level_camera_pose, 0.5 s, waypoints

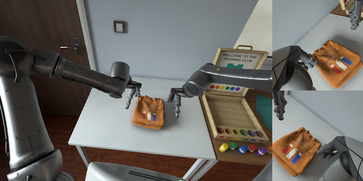R 214 598 501, -9 97 -20, -4 20 98, 104, tips 9 -10 133, 25 113 135, 7 113 135, -12 113 132. L 7 598 539, 1 97 -22, -38 -20 -90, 104, tips 9 10 133, 25 -111 135, 7 -112 136, -11 -113 132. Base. Camera 863, 3 70 72, 100 -4 0
R553650375491597480496520598104t500500500i500500500m500500500r500500500 L502650385501597478462480410104t500500500i500500500m500500500r500500500 B500500500

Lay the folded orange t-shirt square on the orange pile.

Li500498499m500499500 B376500498
